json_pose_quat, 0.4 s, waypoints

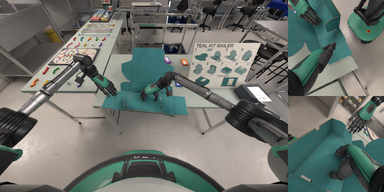R 468 -40 797, -6 1 -100, 4 100 0, 60, tips 13 9 124, 21 85 125, 4 82 124, -12 86 121, -27 86 110. L 487 287 858, -1 49 -87, -3 87 49, 28, tips 56 -104 74, 27 -143 97, 4 -151 105, -18 -145 97, -40 -122 85. Base. Head 0 50. Camera 105 0 1342, 59 0 -81, 0 -100 0
{"right": {"position": [0.468, -0.040, 0.797], "rotation": [0.028, -0.019, -0.999, -0.002], "gripper": 0.060, "thumb": [0.013, 0.009, 0.124], "index": [0.021, 0.085, 0.125], "middle": [0.004, 0.082, 0.124], "ring": [-0.012, 0.086, 0.121], "little": [-0.027, 0.086, 0.110]}, "left": {"position": [0.487, 0.287, 0.858], "rotation": [0.002, 0.017, -0.968, -0.251], "gripper": 0.028, "thumb": [0.056, -0.104, 0.074], "index": [0.027, -0.143, 0.097], "middle": [0.004, -0.151, 0.105], "ring": [-0.018, -0.145, 0.097], "little": [-0.040, -0.122, 0.085]}, "base": [0.000, 0.000, 0.000], "head": [-0.001, 0.873]}

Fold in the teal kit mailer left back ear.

{"right": {"position": [0.466, -0.042, 0.787], "rotation": [0.034, -0.021, -0.999, -0.003], "gripper": 0.061, "thumb": [0.015, 0.009, 0.125], "middle": [0.004, 0.085, 0.125], "little": [-0.028, 0.087, 0.109]}, "left": {"position": [0.575, 0.295, 0.847], "rotation": [-0.026, -0.044, -0.963, -0.265], "index": [0.027, -0.144, 0.096], "middle": [0.005, -0.153, 0.102], "little": [-0.040, -0.122, 0.086]}}
